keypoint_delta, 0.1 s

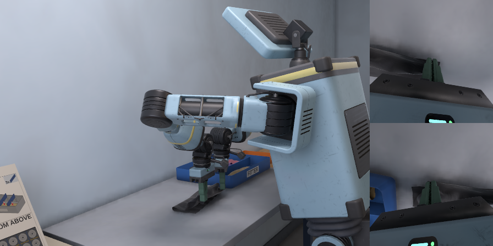R 131 488 1566, 0 100 0, -18 0 -98, 3. L 46 479 1406, 0 100 1, -51 1 -86, 2. Base. Camera 534, -1 14 99, 100 5 0

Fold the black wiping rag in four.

R510514495500500504499500495 L510518494504500504499500496 B500500500
